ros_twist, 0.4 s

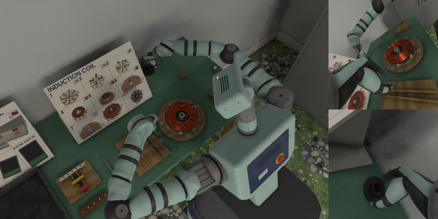R 761 -26 796, 0 -1 -100, 94 35 -1, 54, tips 13 6 105, 20 73 105, 5 72 105. L 427 214 878, -1 0 -100, -57 82 0, 15, tips 13 -20 105, 12 -59 105, 6 -37 62. Base. Camera -51 561 1960, 41 -35 -84, -65 -76 0

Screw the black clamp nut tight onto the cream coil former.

right_twist: {linear: {x: 0.029, y: 0.009, z: -0.045}, angular: {x: 0.02, y: -0.02, z: 0.00}}
right_gripper: {position: 0.055}
right_thumb: {thumb_x: 0.000, thumb_y: 0.000, thumb_z: 0.000}
right_index: {index_x: 0.000, index_y: 0.000, index_z: 0.000}
right_middle: {middle_x: 0.000, middle_y: 0.000, middle_z: 0.000}
left_twist: {linear: {x: 0.000, y: 0.000, z: 0.000}, angular: {x: 0.00, y: 0.00, z: 0.00}}
left_gripper: {position: 0.015}
left_thumb: {thumb_x: 0.000, thumb_y: 0.000, thumb_z: 0.000}
left_index: {index_x: 0.000, index_y: 0.000, index_z: 0.000}
left_middle: {middle_x: 0.000, middle_y: 0.000, middle_z: 0.000}
cmd_vel: {linear: {x: 0.000, y: 0.000}, angular: {z: 0.000}}
